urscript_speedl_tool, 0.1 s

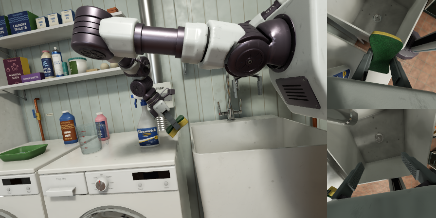R 411 69 827, 0 100 0, 99 0 -13, 104. L 38 155 695, 53 84 14, 13 8 -99, 42. Camera 562, -1 10 99, 99 13 0

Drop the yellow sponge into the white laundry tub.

speedl(in_tool([0.000, 0.000, 0.000, 0.00, 0.00, 0.00]), a=5) # right
rq_move(0) # right
speedl(in_tool([0.157, -0.001, 0.181, 0.00, 0.19, 0.00]), a=5) # left
rq_move(159) # left
